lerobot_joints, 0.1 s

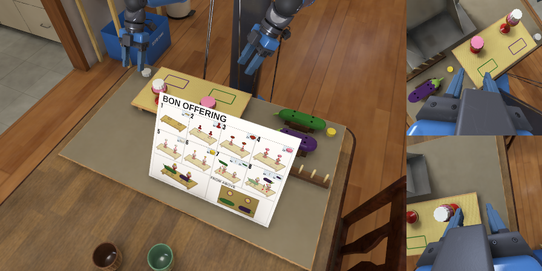R joints 14 -19 125 6 -81 -14, 402 -271 912, 42 0 -91, 0 -100 0, 54. L joints -4 -32 142 19 -86 -38, 309 128 973, 36 -35 -86, -70 -71 0, 46. Torso joints 755. Base. Camera 1035 346 1595, -53 -28 -80, -44 90 -3
{"right_j1.pos": 13.9, "right_j2.pos": -18.8, "right_j3.pos": 124.6, "right_j4.pos": 6.1, "right_j5.pos": -81.4, "right_j6.pos": -13.6, "right_grip.pos": 58, "left_j1.pos": -3.6, "left_j2.pos": -32.3, "left_j3.pos": 142.1, "left_j4.pos": 19.3, "left_j5.pos": -86.3, "left_j6.pos": -38.2, "left_grip.pos": 49, "t1.pos": 755.2, "forward.pos": 0.0, "left.pos": 0.0, "turn_left.pos": 0.0}

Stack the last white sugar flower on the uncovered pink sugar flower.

{"right_j1.pos": 13.3, "right_j2.pos": -19.1, "right_j3.pos": 125.1, "right_j4.pos": 5.7, "right_j5.pos": -81.4, "right_j6.pos": -13.1, "right_grip.pos": 58, "left_j1.pos": -2.5, "left_j2.pos": -32.6, "left_j3.pos": 142.3, "left_j4.pos": 19.9, "left_j5.pos": -86.3, "left_j6.pos": -39.1, "left_grip.pos": 49, "t1.pos": 755.2, "forward.pos": -2.7, "left.pos": 5.0, "turn_left.pos": 0.0}
